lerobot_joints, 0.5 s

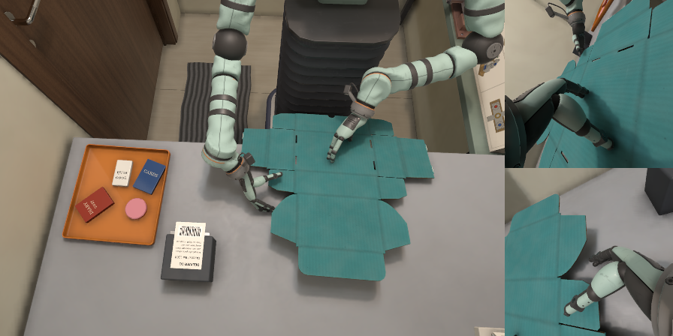R joints 30 16 0 59 82 -74 53, 550 -167 891, -11 90 -43, 85 -14 -51, 81, tips 13 -10 103, 18 89 104, 4 90 105. L joints 28 29 -68 104 6 -62 63, 399 19 864, 36 3 -93, -73 64 -25, 81, tips 12 12 102, 18 -89 104, 3 -92 105. Torso joints 369. Base. Camera 797 -204 1779, -33 -3 -94, -6 100 -1
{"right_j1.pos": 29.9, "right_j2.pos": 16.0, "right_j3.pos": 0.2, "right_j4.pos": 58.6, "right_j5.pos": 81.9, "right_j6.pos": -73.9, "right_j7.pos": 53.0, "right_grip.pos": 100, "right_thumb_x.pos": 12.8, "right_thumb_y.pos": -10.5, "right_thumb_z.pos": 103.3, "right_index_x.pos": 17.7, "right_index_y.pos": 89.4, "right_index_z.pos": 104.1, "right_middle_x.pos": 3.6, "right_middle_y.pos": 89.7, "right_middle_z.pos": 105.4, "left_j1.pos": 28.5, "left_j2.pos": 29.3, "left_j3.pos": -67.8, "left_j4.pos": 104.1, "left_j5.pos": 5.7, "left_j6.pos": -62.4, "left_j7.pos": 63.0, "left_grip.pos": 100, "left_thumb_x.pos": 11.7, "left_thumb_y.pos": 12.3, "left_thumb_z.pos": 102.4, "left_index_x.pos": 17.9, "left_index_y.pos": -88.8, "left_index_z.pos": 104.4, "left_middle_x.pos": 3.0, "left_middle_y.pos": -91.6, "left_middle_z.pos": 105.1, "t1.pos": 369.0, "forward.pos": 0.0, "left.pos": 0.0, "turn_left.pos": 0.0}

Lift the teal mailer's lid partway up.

{"right_j1.pos": 31.2, "right_j2.pos": 11.9, "right_j3.pos": -7.1, "right_j4.pos": 59.9, "right_j5.pos": 75.8, "right_j6.pos": -66.8, "right_j7.pos": 58.5, "right_grip.pos": 100, "right_thumb_x.pos": 12.6, "right_thumb_y.pos": -10.3, "right_thumb_z.pos": 103.3, "right_index_x.pos": 17.8, "right_index_y.pos": 89.0, "right_index_z.pos": 104.3, "right_middle_x.pos": 3.7, "right_middle_y.pos": 90.1, "right_middle_z.pos": 105.5, "left_j1.pos": 28.3, "left_j2.pos": 29.2, "left_j3.pos": -68.1, "left_j4.pos": 102.7, "left_j5.pos": 4.7, "left_j6.pos": -61.0, "left_j7.pos": 63.2, "left_grip.pos": 92, "left_thumb_x.pos": 13.9, "left_thumb_y.pos": 7.7, "left_thumb_z.pos": 104.3, "left_index_x.pos": 17.8, "left_index_y.pos": -89.0, "left_index_z.pos": 104.3, "left_middle_x.pos": 4.8, "left_middle_y.pos": -83.8, "left_middle_z.pos": 106.1, "t1.pos": 368.6, "forward.pos": 0.0, "left.pos": -0.1, "turn_left.pos": 0.0}
